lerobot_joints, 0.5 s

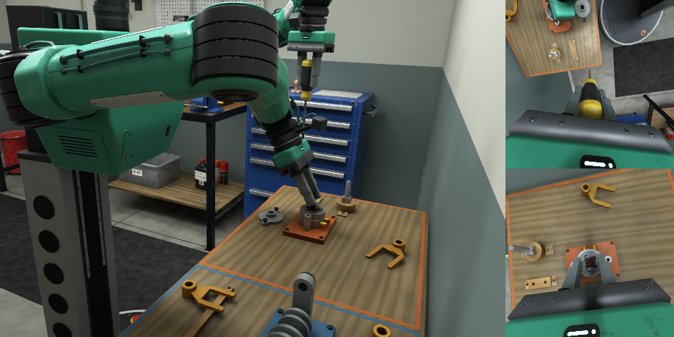R joints 102 14 -110 115 64 -81 114, 531 5 77, 50 -7 -86, -14 -99 0, 30. L joints 119 49 -91 115 -64 101 131, 469 214 304, 0 1 -100, -89 46 0, 29. Torso joints 606. Base. Camera 616 -777 398, -26 91 -32, 96 29 4
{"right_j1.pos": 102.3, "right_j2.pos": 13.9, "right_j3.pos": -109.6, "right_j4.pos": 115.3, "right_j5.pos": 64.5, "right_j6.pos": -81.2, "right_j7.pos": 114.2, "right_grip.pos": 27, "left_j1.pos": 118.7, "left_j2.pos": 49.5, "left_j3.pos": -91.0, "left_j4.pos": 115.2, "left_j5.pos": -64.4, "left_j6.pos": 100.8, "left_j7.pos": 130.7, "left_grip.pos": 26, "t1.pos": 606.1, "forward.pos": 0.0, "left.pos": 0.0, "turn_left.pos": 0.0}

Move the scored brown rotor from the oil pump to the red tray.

{"right_j1.pos": 102.7, "right_j2.pos": 14.0, "right_j3.pos": -109.1, "right_j4.pos": 115.2, "right_j5.pos": 65.2, "right_j6.pos": -81.5, "right_j7.pos": 113.8, "right_grip.pos": 0, "left_j1.pos": 118.8, "left_j2.pos": 49.5, "left_j3.pos": -91.0, "left_j4.pos": 115.2, "left_j5.pos": -64.3, "left_j6.pos": 100.8, "left_j7.pos": 130.7, "left_grip.pos": 0, "t1.pos": 606.2, "forward.pos": 0.0, "left.pos": 0.1, "turn_left.pos": 0.0}
